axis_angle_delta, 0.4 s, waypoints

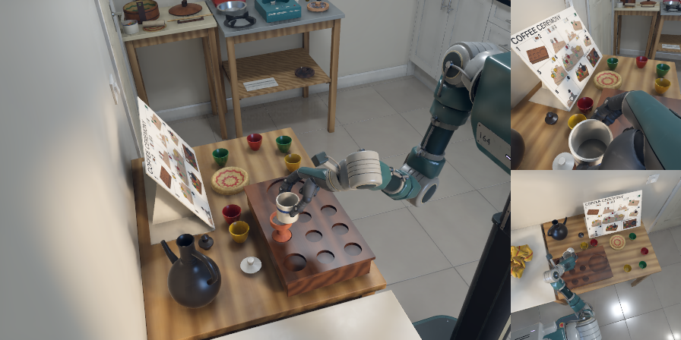R 508 -155 1074, 63 0 -78, 0 -100 -1, 50, tips 15 14 124, 23 79 125, 6 79 125, -11 43 56, -22 42 51. Base. Camera 775 615 1836, -19 -76 -63, -96 28 -6

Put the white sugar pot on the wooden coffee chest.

position: 0.7 6.5 -4.8; rotation: 0.14 0.00 0.99 2.4; gripper: 3.5; thumb: 0.0 1.2 -0.1; index: -0.1 -0.7 -0.1; middle: 0.0 -0.6 -0.1; ring: 0.0 0.0 0.0; little: 0.1 0.0 0.1
base: 0.0 0.0 0.0
